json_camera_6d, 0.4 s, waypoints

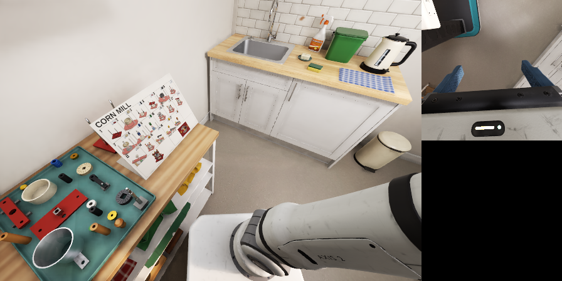R 508 393 186, 0 65 76, 100 -3 3, 110. Base. Head -2 50. Camera 1497, 0 -65 -76
{"arm": {"position": [0.508, 0.393, 0.186], "rotation": [-0.042, -0.762, 0.646, 0.999, -0.031, 0.028], "gripper": 0.110}, "base": [0.000, 0.000, 0.000], "head": [-0.037, 0.867]}

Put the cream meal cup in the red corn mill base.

{"arm": {"position": [0.510, 0.395, 0.186], "rotation": [-0.037, -0.763, 0.645, 0.999, -0.027, 0.025], "gripper": 0.110}, "base": [0.015, 0.007, 0.242], "head": [-0.038, 0.867]}
